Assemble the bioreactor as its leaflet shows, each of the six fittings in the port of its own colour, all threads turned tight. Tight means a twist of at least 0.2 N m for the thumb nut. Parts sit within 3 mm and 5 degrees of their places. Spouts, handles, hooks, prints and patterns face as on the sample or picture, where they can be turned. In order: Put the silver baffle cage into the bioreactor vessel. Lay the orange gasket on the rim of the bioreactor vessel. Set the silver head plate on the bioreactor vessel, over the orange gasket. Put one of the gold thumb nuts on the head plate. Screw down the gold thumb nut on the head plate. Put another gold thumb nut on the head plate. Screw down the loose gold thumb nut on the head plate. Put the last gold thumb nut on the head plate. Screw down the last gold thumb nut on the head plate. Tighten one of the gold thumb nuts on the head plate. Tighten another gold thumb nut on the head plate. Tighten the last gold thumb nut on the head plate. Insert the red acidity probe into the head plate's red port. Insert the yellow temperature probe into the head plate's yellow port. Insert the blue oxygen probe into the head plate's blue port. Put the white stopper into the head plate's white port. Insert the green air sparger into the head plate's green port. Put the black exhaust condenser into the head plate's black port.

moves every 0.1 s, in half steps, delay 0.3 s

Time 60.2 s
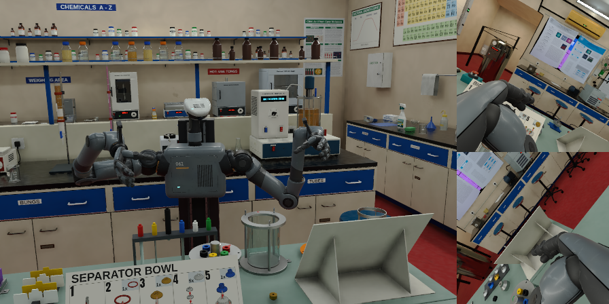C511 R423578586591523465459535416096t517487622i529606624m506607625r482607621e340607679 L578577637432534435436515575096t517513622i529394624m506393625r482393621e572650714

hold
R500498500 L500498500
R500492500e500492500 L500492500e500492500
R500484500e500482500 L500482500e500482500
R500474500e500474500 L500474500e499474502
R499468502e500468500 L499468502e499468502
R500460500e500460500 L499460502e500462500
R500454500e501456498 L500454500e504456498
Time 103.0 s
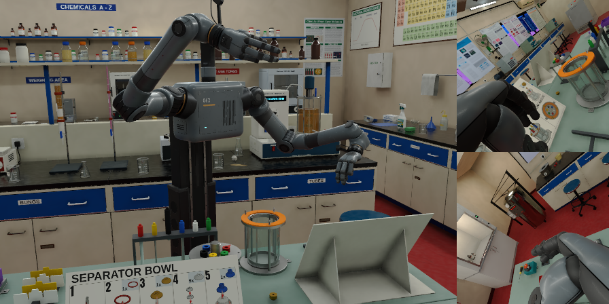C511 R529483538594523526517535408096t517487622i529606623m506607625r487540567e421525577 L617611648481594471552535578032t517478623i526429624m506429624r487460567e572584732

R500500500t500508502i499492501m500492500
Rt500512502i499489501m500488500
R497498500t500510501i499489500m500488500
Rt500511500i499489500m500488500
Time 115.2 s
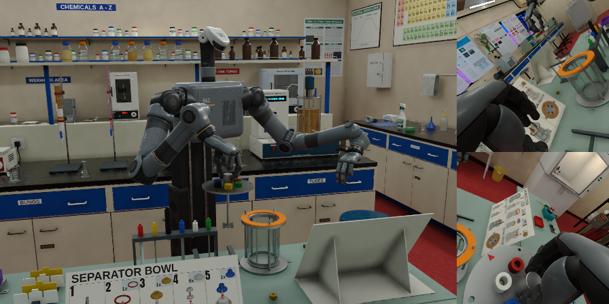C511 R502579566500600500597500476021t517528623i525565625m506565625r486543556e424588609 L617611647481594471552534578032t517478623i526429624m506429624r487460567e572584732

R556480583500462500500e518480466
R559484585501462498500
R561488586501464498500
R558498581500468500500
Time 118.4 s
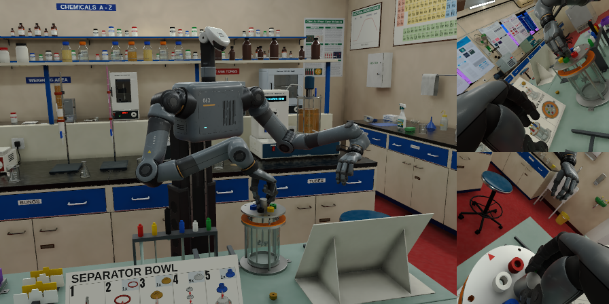C511 R532617606500600499593500536021t518528623i525565625m506565625r486543556e426592615 L617611647481594471552534578032t517478623i526429624m506429624r487460567e572584732

hold
hold
R500494503
R502498501500502500500
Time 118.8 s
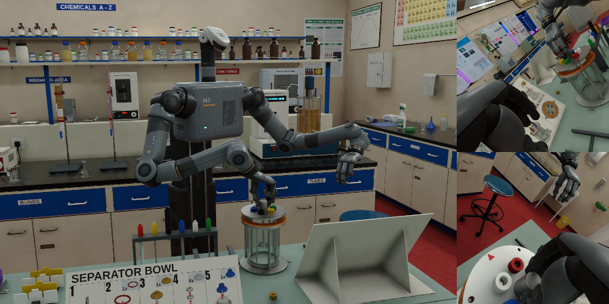C511 R531619606502600500593498538021t517528623i525565625m506565625r486543556e426592615 L617611647481594471552534578032t517478623i526429624m506429624r487460567e572584732

R500502500
R499502502
R499498502
R499494502
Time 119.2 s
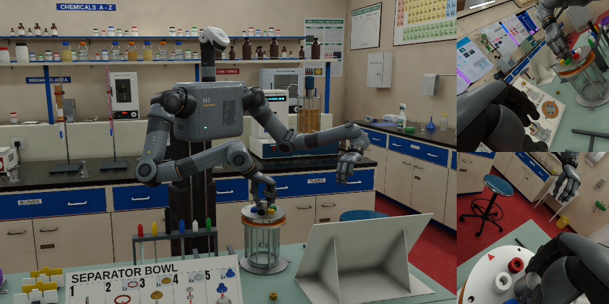C511 R532620606502600501593498537021t517528623i525565625m506565625r486543556e426592615 L617611647481594471552534578032t517478623i526429624m506429624r487460567e572584732

hold
hold
R499498502498500499500
R499504502
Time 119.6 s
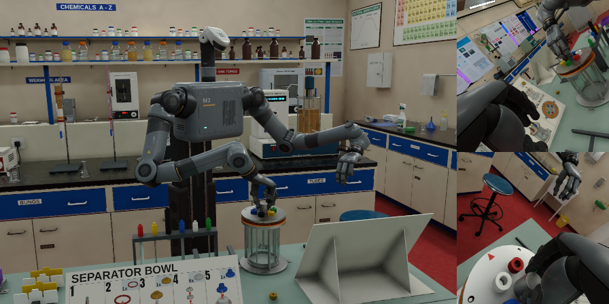C511 R532621606502600501593498537021t517528623i525565625m506565625r486543556e425592616 L617611647481594471552534578032t517478623i526429624m506429624r487460567e572584732

R497508503498500499500
R497506503
R497502503
hold
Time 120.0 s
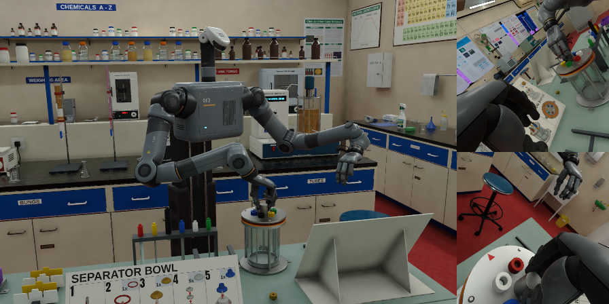C511 R532623606502600500593498537021t517528623i525565625m506565625r486543556e425592616 L617611647481594471552534578032t517478623i526429624m506429624r487460567e572584732

hold
R499500502499500502500t501516495i499492497m500491496
R500498500t500499500i500499500m500499500
Ri500501500m500501500
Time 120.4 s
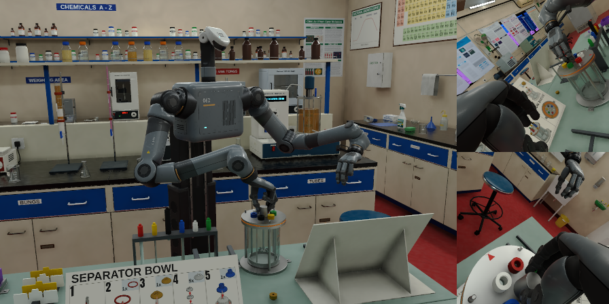C511 R532625606503600500593498537021t517528623i525565625m506565625r486543556e425592617 L617611648481594471552534578032t517478623i526429624m506429624r487460567e572584732

Rt500499500i500502500m500502500
Rt500499500i500502500m500502500
Rt500498500i500503500m500503500
Rt500493500i501507500m500507500r500499504
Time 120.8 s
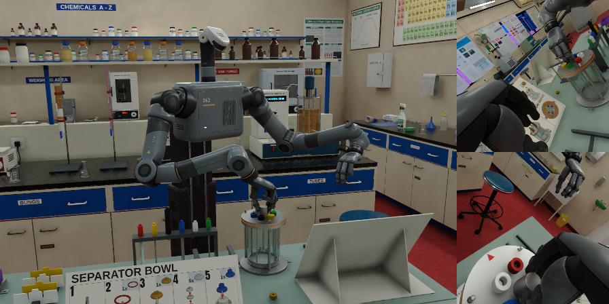C511 R532624606502600499593498537026t517525624i525568625m506567625r486543556e425592616 L617611648481594471552534578032t517478623i526429624m506429624r487460567e572584732

Rt500494500m500506499r500499505
Rt500496500i500503500r500499505
Rt500499500r500499505
Rr500499505
Rr500499504
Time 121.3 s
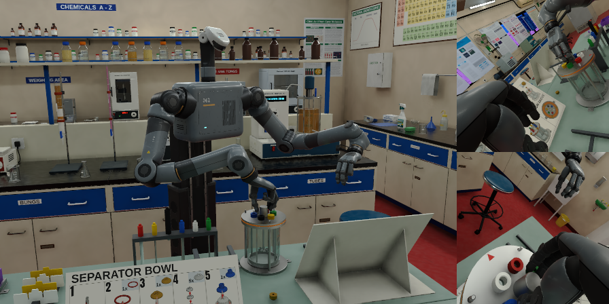C511 R532624606502600499593499537038t517519624i526574625m506573625r487542560e425592616 L617611648481594471552534578032t517478623i526429624m506429624r487460567e572584732

R500502500t500501500
hold
hold
hold
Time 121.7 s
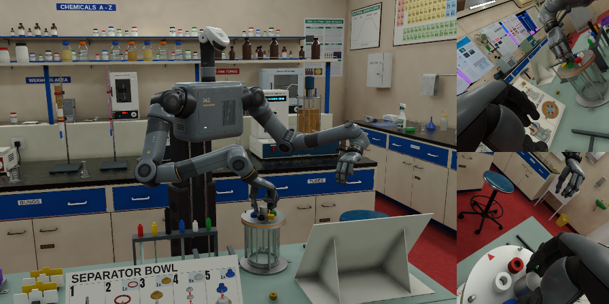C511 R532624606502600499593499537039t517519624i526574625m506574624r487540566e425592616 L617611648481594471552534578032t517478623i526429624m506429624r487460567e572584732

R500480500
R498460499
R498454499
R500458500e508500494
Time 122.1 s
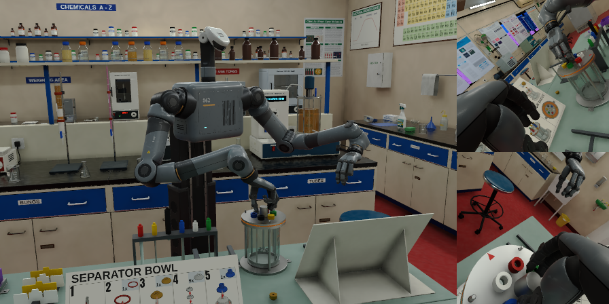C511 R532623606502600499593499537038t517520624i526574625m506574624r487540566e425592616 L617611648481594471552534578032t517478623i526429624m506429624r487460567e572584732

R500474500
hold
hold
hold
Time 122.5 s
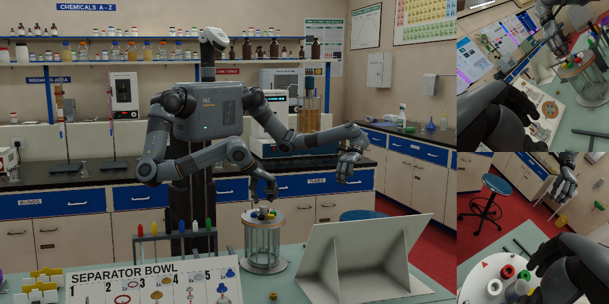C511 R532615606502600499593498537038t517520624i526574625m506574624r487540566e426592614 L617611648481594471552534578032t517478623i526429624m506429624r487460567e572584732

Rt500499500i500502500m500499500
Rt500492501i501510502m500491497
Rt500481501i502521502m500478480
Rt500475500i502523500m500472462
Rt500476497i502520496m500481457
Rt500485497i501511497m500493473
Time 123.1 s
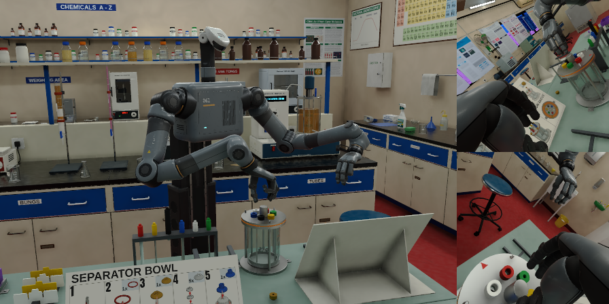C511 R532615606502600499593499537046t517512625i527585627m506563618r487540566e427592614 L617611648481594471552534578032t517478623i526429624m506429624r487460567e572584732

hold
Rm500500497
Rm500500498
R499494494500504500500t500506502i499494501
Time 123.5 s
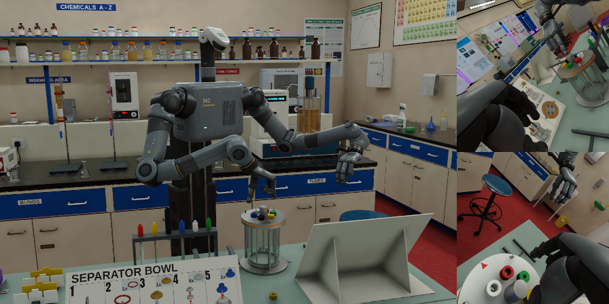C511 R532615606502600499593499537069t517488622i529604624m506544577r487540566e427592614 L617611648481594471552534578032t517478623i526429624m506429624r487460567e572584732

R500486484500512500500t500511501i499488501
R501488470500520500500t500511501i499489500
R501502457500528500500t500512500i499489500
R502516450500534500500t500511500i499488500
